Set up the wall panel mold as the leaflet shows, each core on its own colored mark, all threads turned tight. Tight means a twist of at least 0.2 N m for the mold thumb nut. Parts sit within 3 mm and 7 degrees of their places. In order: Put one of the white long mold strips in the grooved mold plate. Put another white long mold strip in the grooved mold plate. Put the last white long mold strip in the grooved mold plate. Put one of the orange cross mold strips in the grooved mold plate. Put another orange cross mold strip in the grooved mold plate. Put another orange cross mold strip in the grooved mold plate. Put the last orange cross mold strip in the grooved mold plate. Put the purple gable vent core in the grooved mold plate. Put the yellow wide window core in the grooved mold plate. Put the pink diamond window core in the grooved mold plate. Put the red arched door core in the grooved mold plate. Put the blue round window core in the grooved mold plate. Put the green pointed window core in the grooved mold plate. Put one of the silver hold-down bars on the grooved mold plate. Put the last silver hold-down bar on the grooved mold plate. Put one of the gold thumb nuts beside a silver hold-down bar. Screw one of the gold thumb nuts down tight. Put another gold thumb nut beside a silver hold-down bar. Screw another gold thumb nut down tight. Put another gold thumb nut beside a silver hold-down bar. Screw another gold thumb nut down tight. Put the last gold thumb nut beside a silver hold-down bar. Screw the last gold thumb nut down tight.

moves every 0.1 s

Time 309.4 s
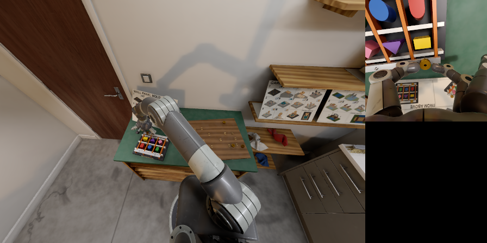C553 R430718385494600501405494531026t500473658i530626656m500523660r470624658e486587325

R500500499500452500500i500499501m500502500r500500499
R500500500500452500500m500502500
R501500500500451500500r500501499
R501500500500451500500r500505496
R500500500500452500500r500505496
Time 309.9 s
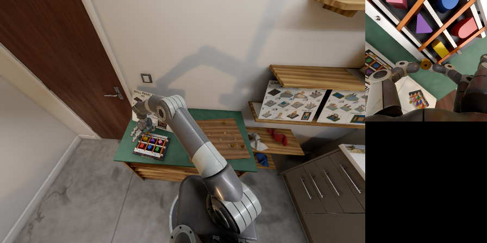C553 R430717385495600496420494441029t500473658i530625657m500525660r470623658e493591332

R500500500500452500500
R500501499500452500500
R500500500500453500500
R501500499500456499500
R500500500500473500500
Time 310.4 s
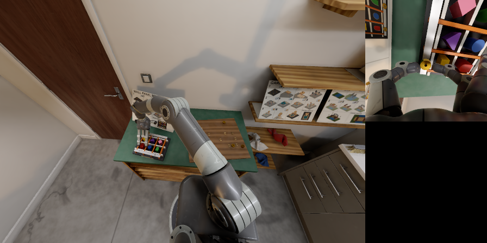C553 R431718384500600494493494400029t500473658i530625657m500525660r470623658e496596336

R500500500500491500500
hold
hold
R500502500t500504500m500496500
R500504500t500505500m500495500
